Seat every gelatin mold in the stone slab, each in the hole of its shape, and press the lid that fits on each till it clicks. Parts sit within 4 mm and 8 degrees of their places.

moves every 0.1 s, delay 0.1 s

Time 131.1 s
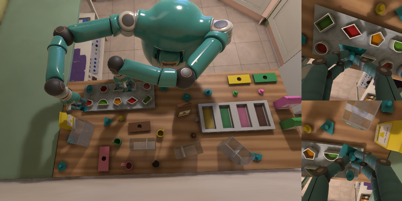C569 R390709326500600501402500479004t500488645i512513647m488505645e381660400 L447713356501600501403501474004t500512645i512487646m488496645e523660336

L461514520499505500500
L469514516500505501500
L479513510
L488511506
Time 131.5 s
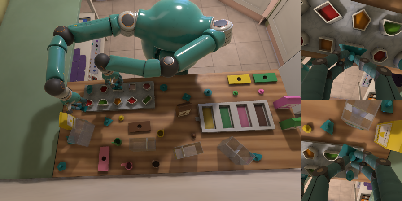C569 R390710326500600501402500479004t500488645i512513647m488505645e381660400 L431720364501600501402501482004t500512645i512487646m488496645e505663355

L495507502500501501500
hold
hold
hold
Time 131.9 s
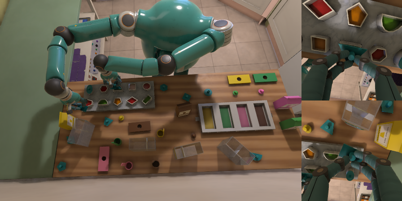C569 R390709326500600501402500479004t500488645i512513647m488505645e381660400 L430722365500600501402500483004t500512645i512487646m488496645e504664356

hold
hold
L500499501
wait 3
L501503501499499499500
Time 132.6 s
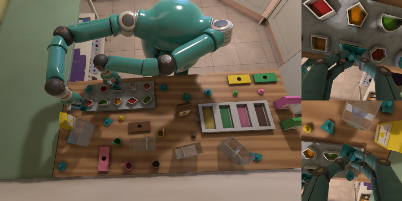C569 R390709326500600501402500479004t500488645i512513647m488505645e381660400 L430722365500600501402500483004t500512645i512487646m488496645e504664356

L502505502
L502506503499499498500
L502506503499499498500
L501509503
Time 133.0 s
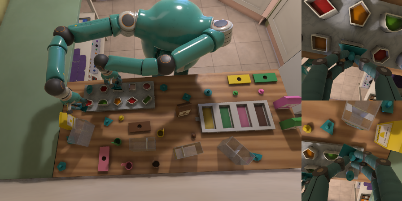C569 R390709326500600501402500479004t500488645i512513647m488505645e381660400 L430724366502600499402502481004t500512645i512487646m488496645e504665357

L501511502499500499500
L501511501
L500510500
L500509500
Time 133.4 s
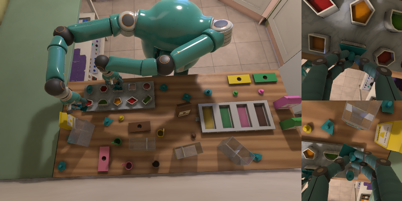C569 R390709326500600501402500479004t500488645i512513647m488505645e381660400 L431728367504600498402503481004t500512645i512487646m488496645e503667357

L500508500
L500508500
L500509500
L500511500i500505498
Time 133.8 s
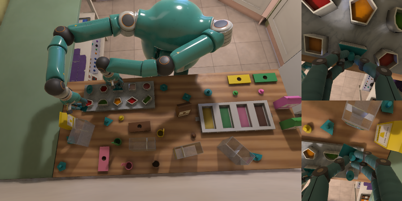C569 R390709326500600501402500479004t500488645i512513647m488505645e381660400 L431731366503600498402503481003t500512645i512487646m488496645e503669358

L501513500
hold
hold
hold
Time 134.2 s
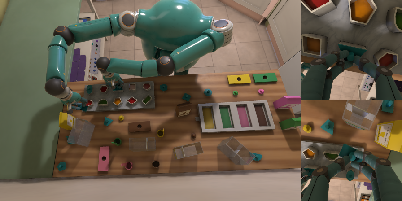C569 R390710327500600501402500479004t500488645i512513647m488505645e381660400 L430731366502600498402502481003t500511643i512486645m488496645e503669357

hold
L501507501t500498500i500504500
L501502501t500499500i500502500
L501500501t500501500i500499500m500499500
L501499501t500502500i500498500m500497500
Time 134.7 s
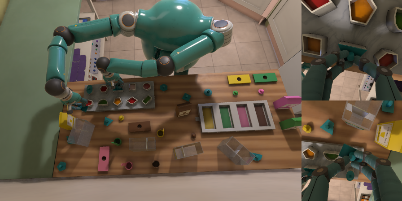C569 R390710326500600501402500479004t500488645i512513647m488505645e381660399 L430731366503600498402502481004t500511644i512486646m488496645e503669357

L501498501t500503500i500496500m500496500
Lt500504500i500495500m500495500
Lt500513501i500488501m500482502
L500498499i500491500m500482501
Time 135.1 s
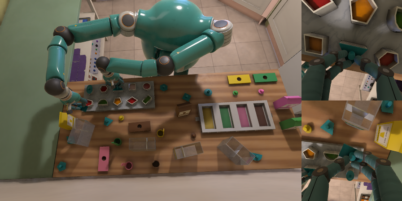C569 R390709326500600501402500479004t500488645i512513647m488505645e381660400 L431731367504600498402503481010t500515644i512482646m488492645e503669358

L500493499i500494500m500485501
L500488499t500504500i500498500
L503486499t500502501
L507484496500499500500
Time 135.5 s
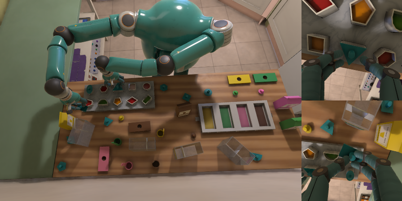C569 R390709326500600501402500479004t500488645i512513647m488505645e381660400 L431728366504600498402503481035t500526645i512474646m488475646e503667357

R505500501500498500500 L516484491
R511499502500496500500 L526484486500499500500
R518498503500493500500 L536485481500498500500
R525498504500491500500 L543485478500497500500
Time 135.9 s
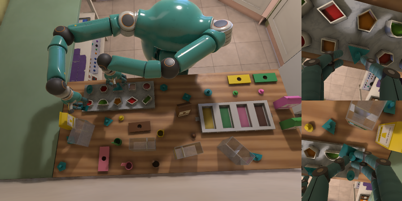C569 R392709327500600501403500477004t500488645i512513647m488505645e381660400 L437721363503600498402503480036t500527646i512474646m488474646e509663349

R534497505500488500500 L548486476501497500500
R542496507500485500500 L549487475501497500500
R547496508500483500500 L550488475
R549497508501482499500e504497489 L550489475500497499500
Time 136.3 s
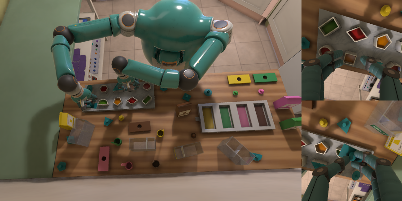C569 R408708330499600500410500457004t500488645i512513647m488505645e381659398 L460714352502600498403502475036t500527646i512474646m488474646e533659329

R550497508501482499500 L550489475500497499500e548499477
R549497508500482500500 L549489475500497499500
R550498508500481500500 L549490474501497499500
R551498508500481499500 L550490474500496500500
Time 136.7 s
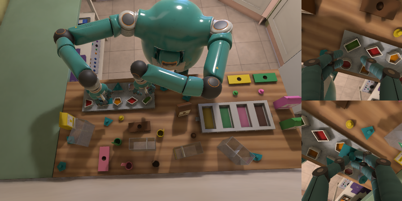C569 R427707334500600500422500437004t500488645i512513647m488505645e383659393 L479710343502600498404502471036t500527646i512474646m488474646e550658323

R552501508501482499500 L550490475500496500500
R551504508500482500500 L550490475500496499500
R548509507500482500500 L550491474501494499500
R545513507500482499500 L550491474500492500500
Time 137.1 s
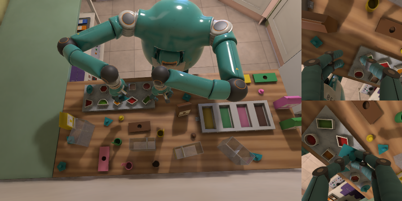C569 R449707338500600500443500418004t500488645i512513647m488505645e390661381 L501705333502600498406502466036t500527646i512474646m488474646e573657320

R542517507501483499500 L550493474500492500500
R539520506500484500500e521510474 L550495474500492500500
R532522505500486500500 L550496474500493500500
R524522504500489499500 L550496474500495500500
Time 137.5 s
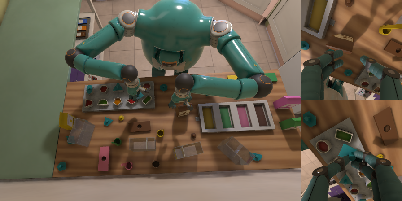C569 R467714342500600501466500406004t500488645i512513647m488505645e399665369 L523702322502600499411501455036t500527646i512474646m488474646e596656324

R513520503500494499500 L550497474500496499500
R506515501500497500500 L550497474500495499500
R502508500 L550498474500496500500
L551499474500496500500
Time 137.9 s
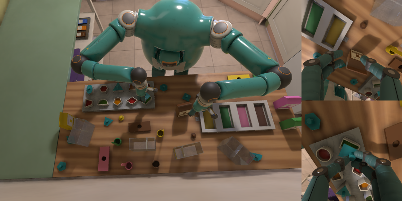C569 R474722343500600500476500403004t500488645i512513647m488505645e403670364 L545700312501600499414501448036t500527646i512474646m488474646e615656332

L551499474500496500500
L550500474500496499500e524495521
L550501473500496499500
L550501473500496500500
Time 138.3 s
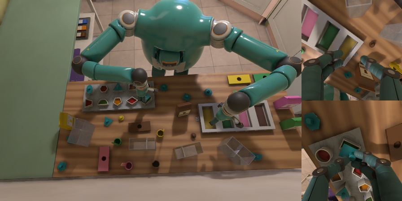C569 R475722343500600501477501403004t500488645i512513647m488505645e403671364 L567700301501600500418501443036t500527646i512474646m488474646e628655342

L550502473499497500500
L550503473499497500500
L549505473500496500500
L548507472500496500500
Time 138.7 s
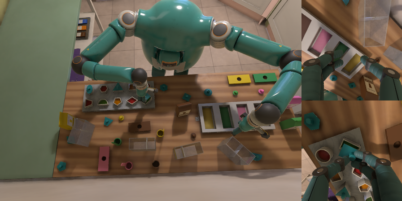C569 R474722343500600501477501403004t500488645i512513647m488505645e403671364 L589701289500600500421500439036t500527646i512474646m488474646e634655349

L547510471499496499500
L546513470499497499500
L540518469500497500500
L534524469500497500500
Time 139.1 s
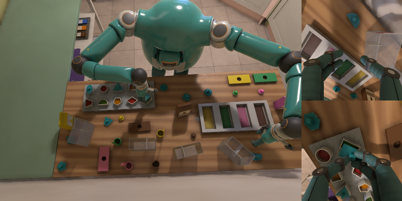C569 R474722343500600501476501403004t500488645i512513647m488505645e403671364 L610705277500600500424500435036t500527646i512474646m488474646e634657348

L524531472
L514536475499498499500
L505537481
L500534487
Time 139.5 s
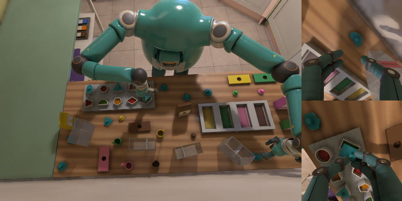C569 R474722343500600501476501403004t500488645i512513647m488505645e403671364 L621717266500600500427500432036t500527646i512474646m488474646e627664340

L498526492
L498518496
L499510499
hold
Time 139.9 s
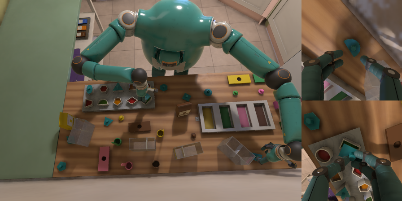C569 R474722343500600501477501403004t500488645i512513647m488505645e403671364 L621729261500600500427500432036t500527646i512474646m488474646e624670337

hold
hold
R501503501499500499500 L499505499t500495500i500503501m500503501
R503505502498500499500 L498511497501500500500t500494500i500504501m500504501
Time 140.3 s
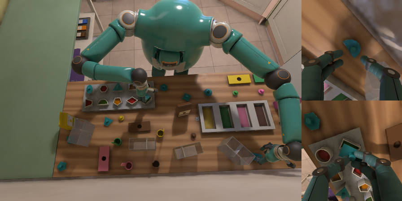C569 R474722343500600500477500403004t500488645i512513647m488505645e403671364 L621730261500600499427500432036t500527646i512474646m488474646e624670337

R503506503498500500500 L498516497i500505500
R503506503498500500500 L499518498t500494500i500506500m500505500
R503509502498500500500 L500517499t500494500i500506500m500506500
R502512502 L500514500t500494500i500506500m500506500
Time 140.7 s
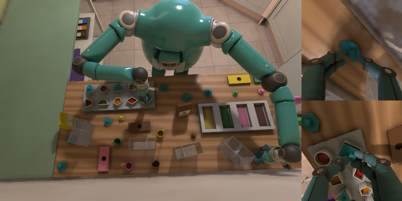C569 R476725344501600497476497403004t500488645i512513647m488505645e403672364 L620737260500600500427500432024t500520646i512479647m488479647e622673335

R501512501 L500509500t500494500i500506500m500506500
R500510500 L500505500t500494500i500506500m500506500
R500508499 L500502500t500494500i500506500m500506500
R500507500 Lt500497500i500506500m500506500
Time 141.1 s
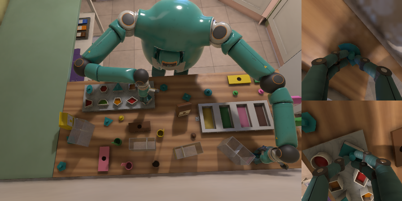C569 R476730344501600497477497403004t500488645i512513647m488505645e404675364 L620740260500600500427500432011t500513646i512486647m488486647e621675335

R500508500 Lt500500499i500501499m500506499
R500509500 Lm500506500
R500511500 Lm500506500
R499513500500500500500 Lt500495499i500505499m500501499
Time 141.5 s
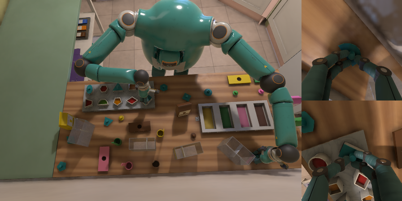C569 R476732344501600496477497403003t500489645i512513647m488505645e403677365 L620740260500600500427500432007t500514646i512486647m488492647e621675335

Lt500492498i500508498m500502498
hold
hold
R499506499i500495499 L500495499
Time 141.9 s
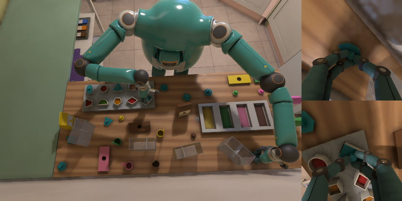C569 R476732345501600496477496403003t500489644i512514646m488505645e403677365 L620740261500600500427500432004t500511646i512486647m488495645e621675335

R499502499t500501500i500498500 L500488499t500495498
R499499500t500499500i500501500m500501500 L500477500500501501500
R499498500t500498500i500502500m500503500 L501468504500502501500
Rt500497500i500504500m500504500 L501461513500506500500e516476513
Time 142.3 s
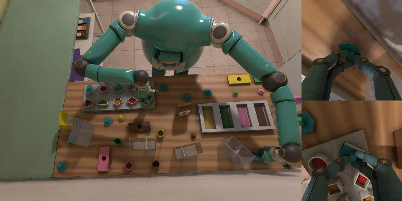C569 R476732344501600497477497403005t500488645i512515647m488505645e403677365 L620734261500600500426500432004t500511646i512486647m488495645e622673336

R500499500t500496500i500504500m500505501 L500458522500510500500
Rt500487500i500512500m500517501 L493460527500513500500
R500498500t500487501i500509500m500517502 L483464528500514500500
R500494500m500514501 L472468527501515500500
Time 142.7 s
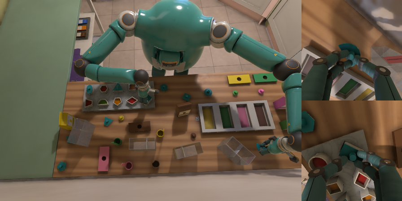C569 R476731344501600496477497403021t500480645i512522647m488515646e403676365 L618717270500600499417500445004t500511646i512486647m488495645e630663344

R500490500m500508501 L463471526501515501500
R499484499t500498500m500504500 L457476525501515501500
R496478497 L454480524501515501500
R489475492 L451483523501515500500
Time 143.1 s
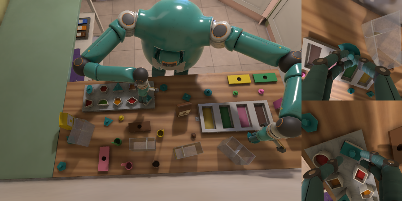C569 R476726344501600496477497403036t500473645i512526647m488526647e403674364 L602705281500600500406500465004t500511646i512486647m488495645e634657349

R482476487 L450485523501514500500
R472478481 L449488523500514501500
R466481476 L449491523500515501500e487496488
R462486472 L449494524501515501500
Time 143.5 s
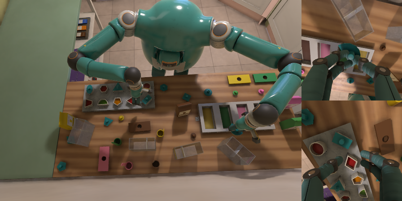C569 R467716337501600497476497403037t500473645i512526647m488527647e399668368 L580699291500600499401500486004t500511646i512486647m488495645e631656346

R459490470500501500500 L449496524501515501500
R458495470 L449499525501515500500
R458497470 L449499526500515500500
R460499471 L450501526500516501500
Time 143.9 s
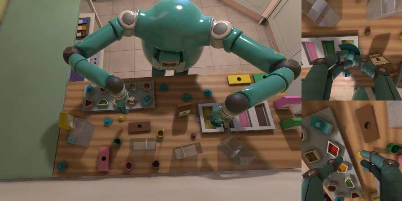C569 R450712324501600497476497403037t500473645i512526647m488527647e394666374 L558697302501600500400501509004t500511646i512486647m488495645e623656338

R463500472499501500500e498497503 L450502526501516501500
R468501476 L449504526501515501500
R474500481 L449505526500515500500e461500481
R481500486 L450506526500515500500
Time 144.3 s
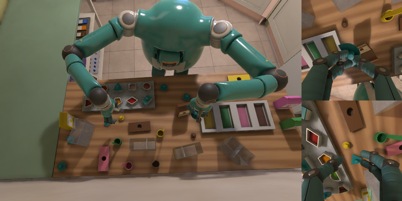C569 R435712312502600497475497403037t500473645i512526647m488527647e393665376 L536698312500600500405500532004t500511646i512486647m488495645e610657329

R488500491 L451507526500515501500
R494500496 L453511526501515501500
L456514525501515501500
L462515522500513501500
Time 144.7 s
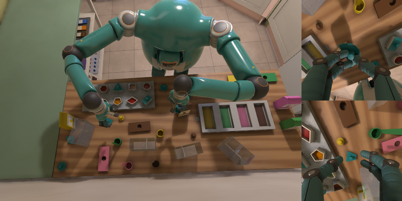C569 R430712309501600497475497403037t500473645i512526647m488527647e393665375 L515702323500600500415500552004t500511646i512486647m488495645e591659322

L470514519500510501500
L479512514500507500500
L486508509500505500500
L493504504
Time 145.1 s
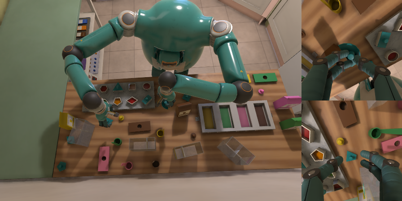C569 R430712309501600496475497403037t500473645i512526647m488527647e393665375 L503708330500600500423500564004t500511646i512486647m488495645e577662319

hold
hold
hold
Li500509497
hold
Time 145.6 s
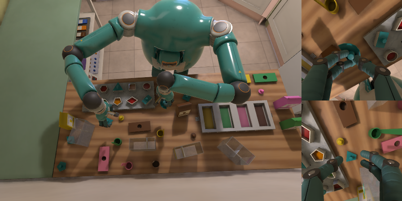C569 R430712309501600496475497403037t500473645i512526647m488527647e393665375 L502708331500600500424500564004t500511646i512486647m488495645e576662319

B500497502
B500493505
B500489509
B500486511
B500483513
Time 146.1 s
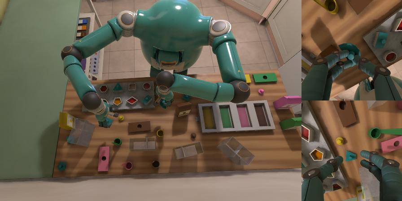C569 R430712308501600496476497403037t500473645i512526647m488527647e392665374 L501708331500600500423500563004t500511646i512486647m488495645e575662320

B500480516
B501476519
B501473521
B501471522
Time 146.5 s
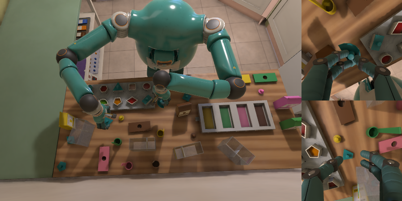C569 R427712306501600496481497402037t500473645i512526647m488527647e386665370 L497708332500600500420500560004t500511646i512486647m488495645e571662325

B500469524
B501467526
R500500500 B501465527
B501464528
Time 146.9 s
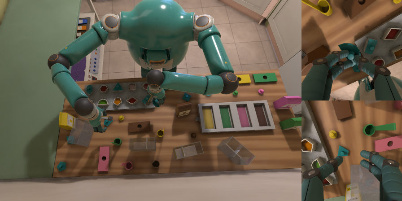C569 R423712302501600496488497401037t500473645i512526647m488527647e377665363 L491708333500600500416500554004t500511646i512486647m488495645e565662331

B501462529
B501461530
B501461531
B501461531
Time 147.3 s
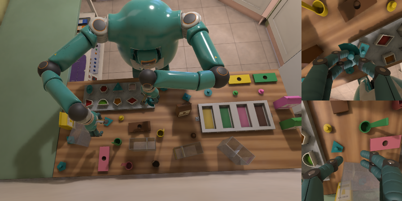C569 R418712297502600497496497400037t500473645i512526647m488527647e367665353 L483708334500600500411500546004t500511646i512486647m488495645e557662338

B501461531
B501461530
B501462530
B501463529
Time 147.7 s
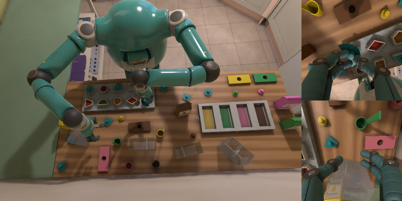C569 R413712291502600497506497400037t500473645i512526647m488527647e358665343 L475708334500600500407500538004t500511646i512486647m488495645e548662345

B501465528
B501467526
B501468524
B501470522
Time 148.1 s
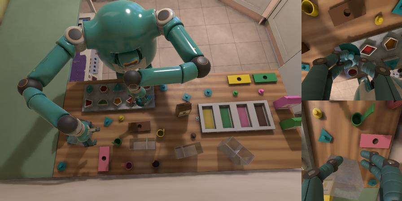C569 R410712285502600497514497401037t500473645i512526647m488527647e350665332 L467708333500600500405500530004t500511646i512486647m488495645e540662351

B501473521
B501476519
B500479517
B500482514
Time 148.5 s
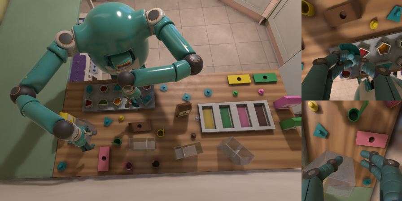C569 R407712281503600497520497402037t500473645i512526647m488527647e345665323 L461708332500600500403500524004t500511646i512486647m488495645e533662354

B500486511
B500489508
B500493506
B500496504
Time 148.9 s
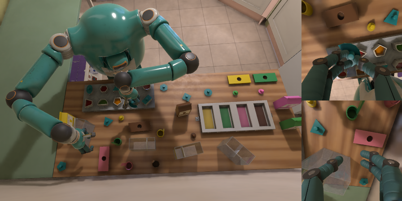C569 R406712278503600497524497403037t500473645i512526647m488527647e342665319 L458708331500600500402500520004t500511646i512486647m488495645e529662356

hold
hold
hold
R497499496500502500500 L498500500500502500500
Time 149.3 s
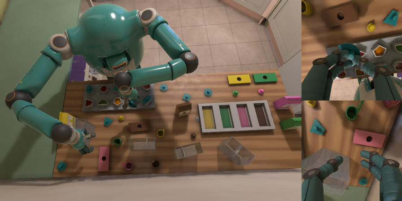C569 R406712278503600497524497403037t500473645i512526647m488527647e342665318 L458708331500600500402500520004t500511646i512486647m488495645e528662357

R492497490500504500500 L496499501500504500500
R486495483500508500500 L494498502500507500500
R480494478501511500500 L491498502500510500500
R471495474501513500500 L488498503500513500500
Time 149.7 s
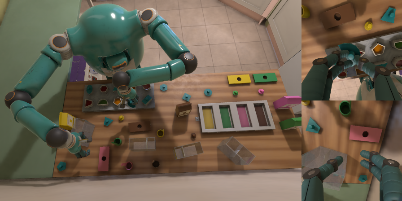C569 R402710272502600497516497401037t500473645i512526647m488527647e342665318 L456708332500600500404500527004t500511646i512486647m488495645e527662356

R462497472501515501500 L485497504500516500500
R453502476500517501500 L483496504500518500500
R449509483500518500500 L483496504500518500500
R447516489501518500500 L482497504500518501500
